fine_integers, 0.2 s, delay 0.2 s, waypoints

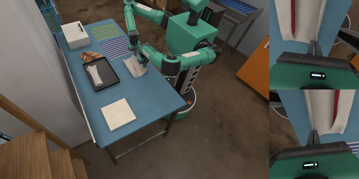R 399 -250 67, -9 0 -100, 100 1 -9, 2. L 403 -66 67, -10 -1 -100, -100 1 10, 6. Base. Camera 909 715 967, -27 -53 -80, -88 47 -1
39869,-25002,6690,-21633,-21780,968,211,40313,-6556,6694,21602,-21736,-988,633,0,0,0

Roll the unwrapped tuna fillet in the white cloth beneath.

42546,-25294,9190,-21107,-21263,2014,521,42548,-6613,9694,21034,-21192,-2040,612,0,-36,-5
